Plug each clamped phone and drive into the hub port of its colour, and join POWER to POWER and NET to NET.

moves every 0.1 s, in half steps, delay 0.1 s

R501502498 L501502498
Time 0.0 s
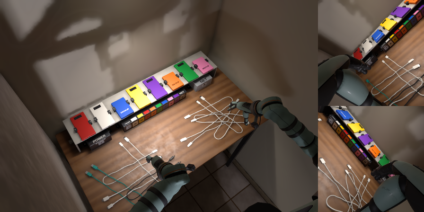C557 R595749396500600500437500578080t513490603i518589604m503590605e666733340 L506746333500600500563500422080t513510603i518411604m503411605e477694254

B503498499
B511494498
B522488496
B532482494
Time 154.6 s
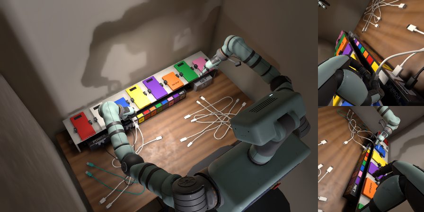C557 R570757463497600508406500466061t513489603i513589604m505537562e647738432 L468794420491598517415501448000t521468589i515450592m506462553e481751338

L491504506500502500500
hold
hold
Lt498486492i503517489
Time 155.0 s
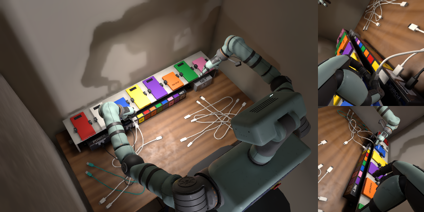C557 R570756463497600508406500466061t513489603i513589604m505537562e647738432 L468794420491598517415501447000t521468588i515450592m506462553e481751338

L495504504t499495498i501507497
L496504502t500501500i499500500
L498504499t499501500i499499500
L507504490504498505500t499502500i500498500
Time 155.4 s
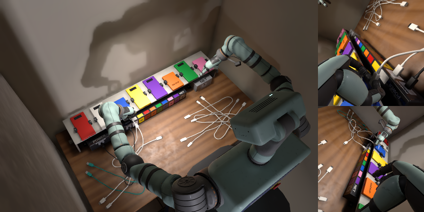C557 R570757464497600508406500466061t513489603i513589604m505537562e647738432 L468794420491598517415501447000t522469589i515450592m506462553e481751338

L516506477510496510500t499502500i500498500
L522508471512494511500
L521506473513496509500i500499499
L513504485509498504500t497501500m500501504
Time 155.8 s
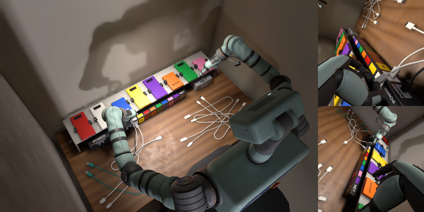C557 R569757464497600508406500466061t513489603i513589604m505537562e647738432 L470795417485596522417499444004t521471589i515447592m506462553e481758329

L503502495t496502501m500502506
Lt495502501m500501506
Lt496502501m500500505
Lm500499504
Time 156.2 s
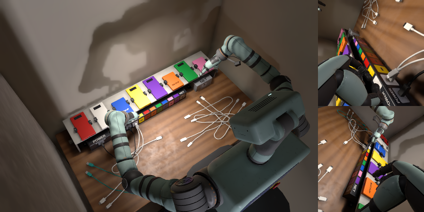C557 R569757464497600508406500466061t513489603i513589604m505537562e647738432 L471795415483595526417500444004t518473590i515447591m506464558e482761325

hold
hold
L501502498
Lt499501500
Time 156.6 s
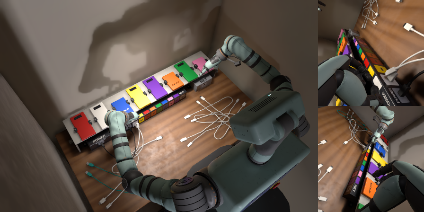C557 R569757464497600508406500466061t513489603i513589604m505537562e647738432 L471795415483595526417500444006t515474590i515447591m506463562e482761325

hold
hold
hold
L499502497t500496500i500505500
